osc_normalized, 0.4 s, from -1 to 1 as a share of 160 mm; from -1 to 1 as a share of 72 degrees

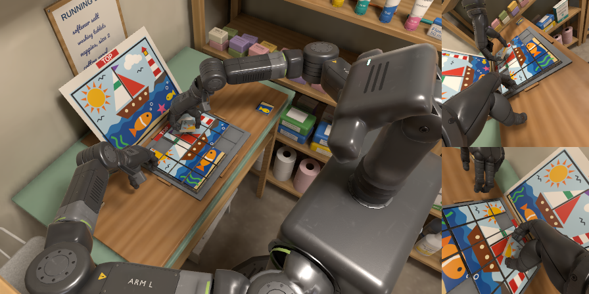R 541 -133 82, -8 -5 -100, 79 60 -9, 48, tips 15 14 124, 24 76 125, 6 77 126, -10 41 57, -21 41 52. L 512 84 78, 0 2 -100, -18 98 2, 60, tips 16 -9 125, 23 -84 125, 7 -84 126, -10 -40 66, -22 -39 59. Base. Camera 17 349 911, 37 -47 -80, -78 -63 1

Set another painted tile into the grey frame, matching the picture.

[0.161, 0.452, -0.050, -0.011, 0.025, -0.315, 0.32, 0.000, 0.000, 0.000, 0.000, 0.000, 0.000, 0.000, 0.000, 0.000, 0.002, 0.011, -0.004, 0.000, 0.000, 0.000, 0.281, 0.612, -0.042, -0.014, -0.008, 0.034, -0.25, 0.000, 0.000, 0.000, 0.000, 0.000, 0.000, 0.000, 0.000, 0.000, 0.000, 0.000, 0.000, 0.000, 0.000, 0.000, 0.000, 0.000, 0.000]
